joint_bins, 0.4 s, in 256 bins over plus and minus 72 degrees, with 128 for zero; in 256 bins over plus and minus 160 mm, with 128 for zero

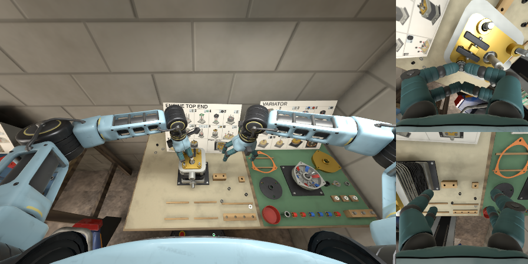R joints 85 53 -100 118 -99 79 -24, 403 -173 1019, 0 0 -100, 1 -100 0, 100, tips 19 -58 131, 19 58 131, -19 58 131, -19 -58 131. L joints 75 31 -91 104 -105 85 -76, 423 71 1000, -1 0 -100, -87 -50 0, 6, tips 19 10 109, 19 -12 109, -19 -7 107, -19 6 107. Torso joints 833. Base. Head 0 52. Camera 130 -1 1527, 62 0 -79, 0 -100 0

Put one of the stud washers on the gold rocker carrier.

128 128 128 128 128 128 128 229 128 128 128 128 128 128 128 128 128 128 128 128 128 128 128 128 128 128 128 0 128 128 128 128 128 128 128 128 128 128 128 128 128 128 128 128 128 128
